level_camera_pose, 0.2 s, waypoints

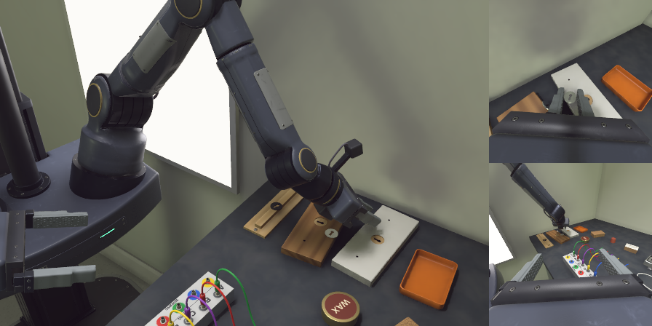R -227 483 486, 92 24 32, 34 -7 -94, 110. L 237 629 710, 72 66 20, 26 1 -97, 24. Camera 675, 0 58 82, 100 1 0
R443621371592524532534493406110 L559657428572566520526501403024

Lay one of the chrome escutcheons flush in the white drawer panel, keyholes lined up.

R443621372592524532534493406110 L559657426575566506508500400021
